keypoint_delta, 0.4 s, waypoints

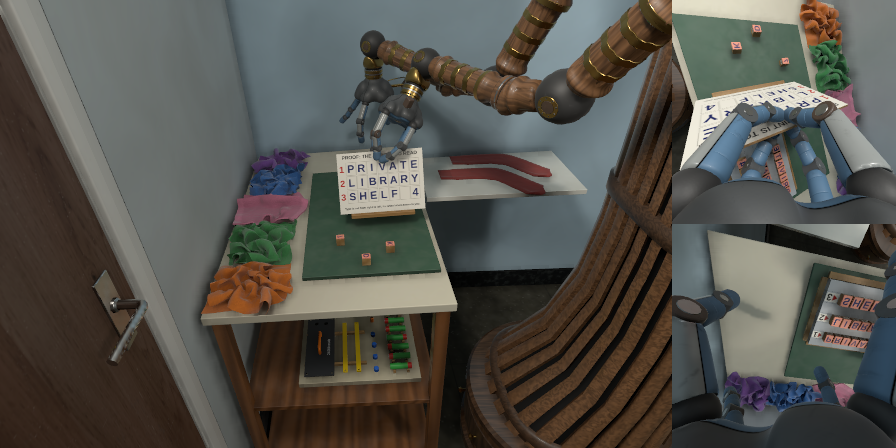R 93 557 1427, 0 100 0, -57 0 -82, 160, tips 0 -90 179, 146 0 158, 0 90 179, -140 0 163. L 83 507 1084, -50 76 -42, -61 -65 -45, 4, tips 0 12 175, 11 0 175, 0 -12 176, -11 -1 176. Base. Camera 1484, -5 55 83, 100 8 0

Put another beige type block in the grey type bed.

R500500499503499504498499497t500500500i500500500m500500499r494500494 L500531499503504504497498500t495479484i465482469m517538465r533515472 B500500500
